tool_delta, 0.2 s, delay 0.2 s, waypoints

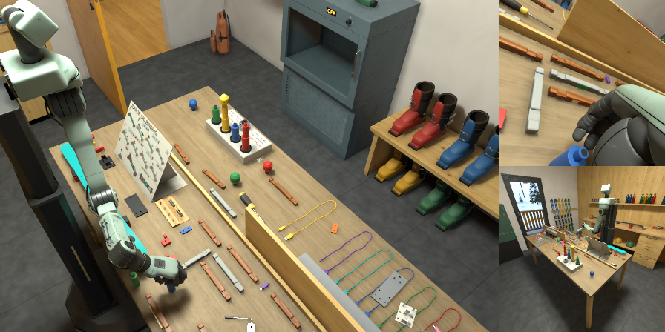R -300 1405 799, 0 100 0, 99 0 14, 39, tips 19 27 148, 31 85 150, 8 85 149, -13 49 80. Base. Camera 2298, 0 71 71, 100 0 0

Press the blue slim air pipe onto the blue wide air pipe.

R500500513500500499486t500506500i500491500m500491500r500500500 B500500500
